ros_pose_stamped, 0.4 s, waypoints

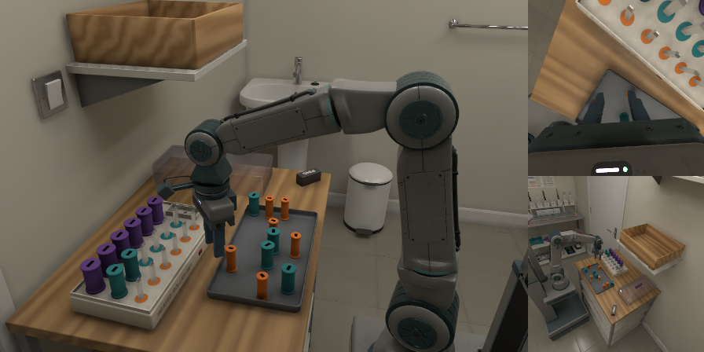R 469 -37 940, 0 0 -100, 63 -78 0, 40. Base. Camera 234 599 1450, 18 -87 -46, -98 -21 1
pose: {position: {x: 0.4692, y: -0.0366, z: 0.9400}, orientation: {x: -0.943, y: -0.332, z: -0.001, w: 0.001}}
gripper: {position: 0.0397}
base: {forward: 0.0000, left: 0.0000, turn_left: 0.000}

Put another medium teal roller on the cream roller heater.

pose: {position: {x: 0.3187, y: -0.0620, z: 0.9060}, orientation: {x: -0.942, y: -0.336, z: -0.001, w: 0.001}}
